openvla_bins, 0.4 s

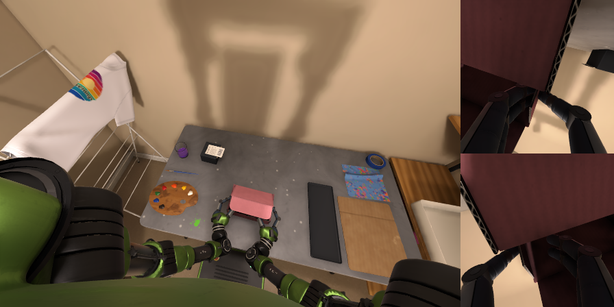R 192 291 900, 4 -87 50, -99 -10 -10, 41, tips 0 -35 145, 12 23 147, -12 24 146. L 5 245 931, 49 -76 43, -86 -33 39, 0, tips 0 8 144, 12 -5 145, -12 -8 147. Base. Camera 1785, 0 -56 -83

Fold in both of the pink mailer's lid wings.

127 141 121 128 128 128 66 128 137 129 128 128 128 128 128 128 128 128 128 128 128 128 0 128 128 128 128 128 128 128 128 128 128 128 128
